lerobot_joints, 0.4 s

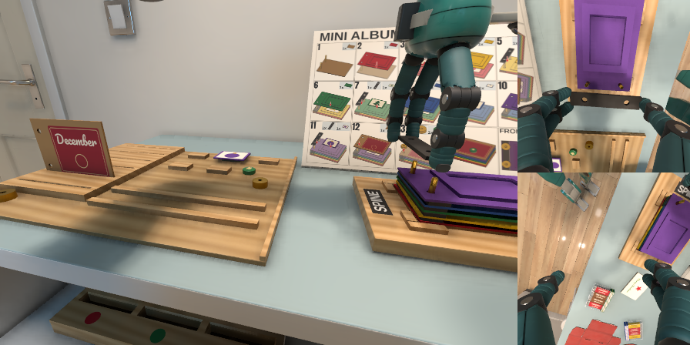R joints 106 74 -67 116 106 -95 27, 422 -194 1030, 0 0 -100, 75 66 0, 114, tips 0 -66 145, 12 65 147, -12 65 147. L joints 101 37 -63 87 88 -98 87, 505 21 960, 1 -1 -100, -96 -28 0, 95, tips 0 59 146, 12 -53 147, -12 -52 147. Torso joints 442. Base. Head 30 21. Camera 185 46 1021, 81 47 -36, 50 -87 0
{"right_j1.pos": 106.2, "right_j2.pos": 73.8, "right_j3.pos": -66.7, "right_j4.pos": 116.3, "right_j5.pos": 106.4, "right_j6.pos": -95.1, "right_j7.pos": 26.6, "right_grip.pos": 90, "right_thumb_x.pos": 0.0, "right_thumb_y.pos": -65.9, "right_thumb_z.pos": 145.4, "right_index_x.pos": 11.5, "right_index_y.pos": 65.2, "right_index_z.pos": 146.9, "right_middle_x.pos": -11.5, "right_middle_y.pos": 64.7, "right_middle_z.pos": 146.9, "left_j1.pos": 101.2, "left_j2.pos": 36.7, "left_j3.pos": -63.2, "left_j4.pos": 86.8, "left_j5.pos": 88.0, "left_j6.pos": -98.1, "left_j7.pos": 87.2, "left_grip.pos": 75, "left_thumb_x.pos": 0.0, "left_thumb_y.pos": 59.1, "left_thumb_z.pos": 145.6, "left_index_x.pos": 11.5, "left_index_y.pos": -53.1, "left_index_z.pos": 146.6, "left_middle_x.pos": -11.5, "left_middle_y.pos": -52.0, "left_middle_z.pos": 146.7, "t1.pos": 442.2, "forward.pos": 0.0, "left.pos": 0.0, "turn_left.pos": 0.0, "pan.pos": 30.0, "tilt.pos": 20.9}

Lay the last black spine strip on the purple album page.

{"right_j1.pos": 106.2, "right_j2.pos": 73.8, "right_j3.pos": -66.7, "right_j4.pos": 116.3, "right_j5.pos": 106.4, "right_j6.pos": -95.1, "right_j7.pos": 26.7, "right_grip.pos": 91, "right_thumb_x.pos": 0.0, "right_thumb_y.pos": -66.3, "right_thumb_z.pos": 145.5, "right_index_x.pos": 11.5, "right_index_y.pos": 64.8, "right_index_z.pos": 146.8, "right_middle_x.pos": -11.5, "right_middle_y.pos": 64.4, "right_middle_z.pos": 146.8, "left_j1.pos": 99.9, "left_j2.pos": 34.3, "left_j3.pos": -64.6, "left_j4.pos": 84.7, "left_j5.pos": 85.5, "left_j6.pos": -96.2, "left_j7.pos": 87.6, "left_grip.pos": 63, "left_thumb_x.pos": 0.0, "left_thumb_y.pos": 49.5, "left_thumb_z.pos": 146.1, "left_index_x.pos": 11.5, "left_index_y.pos": -44.8, "left_index_z.pos": 146.9, "left_middle_x.pos": -11.5, "left_middle_y.pos": -45.9, "left_middle_z.pos": 147.0, "t1.pos": 442.2, "forward.pos": 0.0, "left.pos": 0.2, "turn_left.pos": 0.0, "pan.pos": 30.0, "tilt.pos": 20.9}
